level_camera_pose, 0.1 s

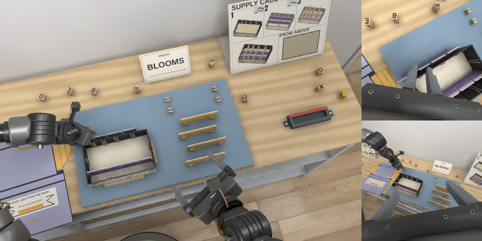R 28 813 185, -47 55 69, 72 -20 66, 110. L -331 1132 414, 20 91 36, 88 0 -47, 20. Base. Camera 2072, 0 93 37, 100 1 0
R507703296453555569572480566110 L417783353520591536588500453020 B500500500

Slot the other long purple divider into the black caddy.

L415782353535586536572499430020
